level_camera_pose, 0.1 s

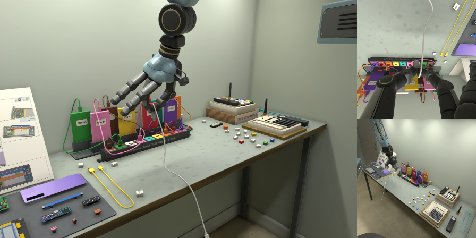R -77 204 819, -27 93 25, -77 -5 -64, 1, tips 0 -11 176, 30 124 157, 0 13 178, -30 126 155. Base. Camera 1231, 0 29 96, 100 0 0
R481551455473593525423495436001t500500500i500500500m500500500r500500500 B500500500

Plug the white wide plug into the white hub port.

R471564463467590529424493435000t500505498m500492497
